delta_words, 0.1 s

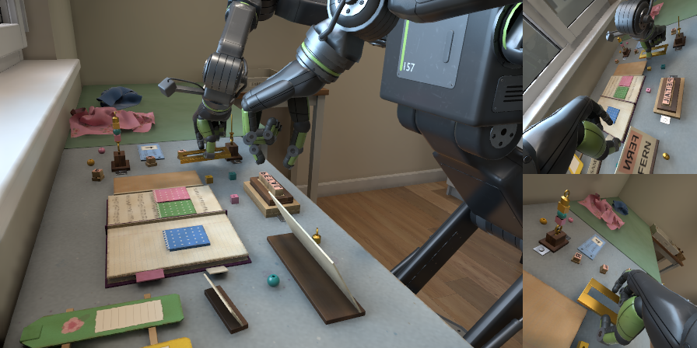R -120 291 859, -1 100 1, -34 -2 94, 28, tips 17 18 108, 16 78 108, 7 44 64, -10 41 57, -22 40 52. L 22 180 532, 1 100 1, 94 -1 -35, 14, tips 15 -26 125, 15 -68 125, 6 -43 74, -10 -40 66, -22 -39 60. Base. Camera 330, 1 36 93, 100 -2 0

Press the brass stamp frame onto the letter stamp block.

R right 16 up 22 near 15 tipaway 1 ccw 13 tipleft 1 close 15t500515495i503484494m500501498r500501499l500501499 L right 0 open 1t500501500i500500500m500500500l501500500 B500500500
